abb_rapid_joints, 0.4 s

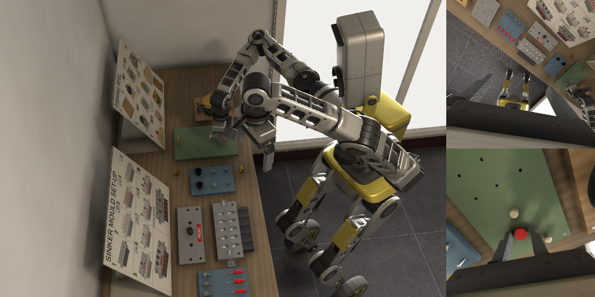R joints 67 94 -85 121 -99 74 -112, 302 -406 851, 0 0 -100, -64 -77 0, 35. L joints 143 -5 -125 34 -30 116 -144, 446 40 1303, 0 0 -100, 0 -100 0, 110. Torso joints 388. Base. Camera 861 649 2166, -31 -58 -76, -86 50 -3
T_ROB_R: MoveAbsJ [67.3,93.9,-85.5,121.3,-98.5,73.7,-111.8], vmax, fine, tool0;
T_ROB_R: g_MoveTo 35.2;
T_ROB_L: MoveAbsJ [143.2,-4.9,-125.4,34.2,-29.8,115.6,-144.1], vmax, fine, tool0;
T_ROB_L: g_MoveTo 110.0;
Set_torso [387.9];
Set_base [0.0,0.0,0.0];

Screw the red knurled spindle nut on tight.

T_ROB_R: MoveAbsJ [67.1,93.8,-85.7,121.2,-98.8,73.4,-111.7], vmax, fine, tool0;
